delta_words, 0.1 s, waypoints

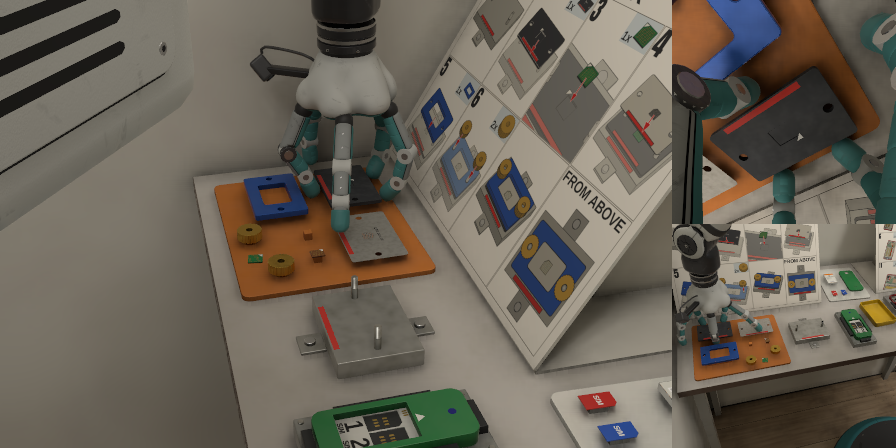R 8 406 802, 0 100 0, 97 0 24, 70, tips 0 -39 147, 78 -25 146, 27 37 147, -27 37 147, -111 -36 130. Camera 427, -1 50 87, 100 1 0

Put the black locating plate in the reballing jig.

R right 0 tipaway 0 close 8t500500500i500500500m496495500r504495500l500500500
